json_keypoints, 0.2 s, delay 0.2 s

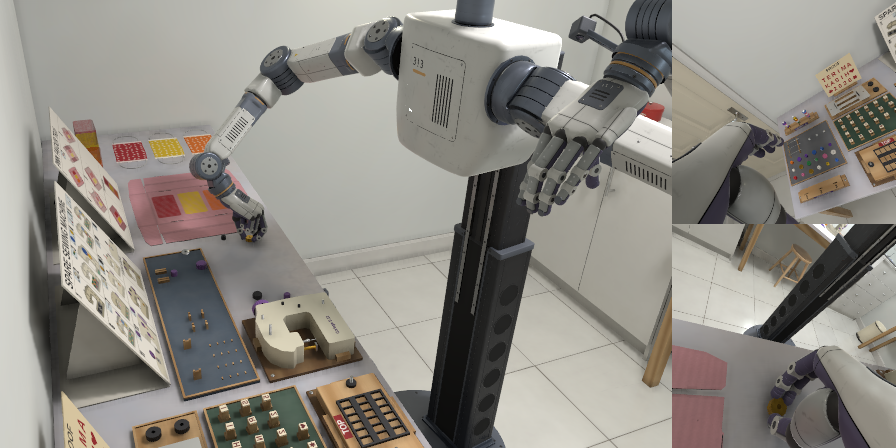R 335 -424 20, 0 0 -100, -78 62 0, 14, tips 14 31 124, 24 59 125, 7 60 125, -9 40 58, -21 40 53. L 320 473 535, 0 0 -100, -100 0 0, 96, tips 15 12 123, 21 -106 124, 4 -106 125, -13 -107 122, -28 -104 102. Base. Camera 939 921 859, -48 -74 -48, -85 53 4
{"right": {"points": [334.8, -423.8, 140.0, 348.3, -434.5, 20.0, 321.8, -413.3, 19.9], "thumb": [14.5, 30.7, 124.1], "index": [24.1, 59.4, 125.3], "middle": [6.6, 60.1, 124.6], "ring": [-9.4, 39.7, 58.4], "little": [-21.2, 40.1, 52.6]}, "left": {"points": [320.2, 472.6, 654.8, 262.2, 472.6, 534.8, 378.2, 472.8, 534.8], "thumb": [15.0, 12.0, 123.1], "index": [21.1, -105.7, 124.2], "middle": [4.0, -106.2, 125.3], "ring": [-12.6, -106.9, 121.5], "little": [-28.2, -104.4, 102.2]}, "base": [0.0, 0.0, 0.000]}

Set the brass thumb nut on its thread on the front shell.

{"right": {"points": [335.9, -373.5, 193.8, 344.5, -379.4, 73.8, 328.0, -368.0, 73.7], "thumb": [16.4, 41.8, 121.0], "index": [23.1, 53.4, 123.3], "middle": [5.8, 55.6, 123.3], "ring": [-10.4, 41.4, 56.3], "little": [-21.2, 40.9, 51.6]}, "left": {"points": [319.9, 472.8, 654.8, 261.9, 472.8, 534.8, 377.9, 472.9, 534.8]}, "base": [0.0, 0.1, 0.000]}
